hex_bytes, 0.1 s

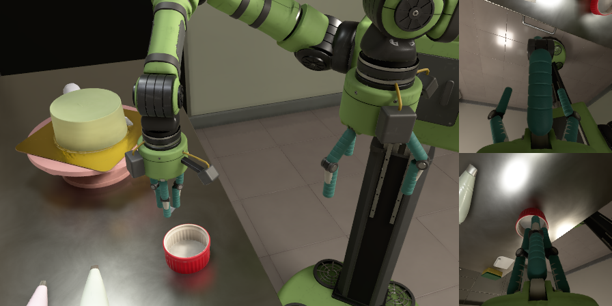R -112 538 598, -1 100 1, -3 -1 100, 20. L 174 350 439, 0 100 0, -89 0 45, 102. Camera 648, 0 58 82, 100 -1 0

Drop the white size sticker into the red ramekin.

7997A687C800800800DB7800800800800800800000
